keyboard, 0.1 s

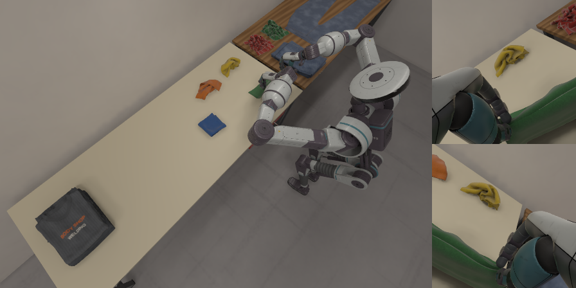R 534 1228 1208, -3 100 3, -73 -4 68, 1, tips 22 48 152, 30 70 154, 6 70 153. L 382 1231 1038, -3 100 2, 74 4 -67, 0, tips 21 -50 151, 29 -71 154, 6 -69 153. Base. Camera 2178, 2 90 43, 100 -2 0

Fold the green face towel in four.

R> d6 f6 s6 x1 L> d6 f6 s6
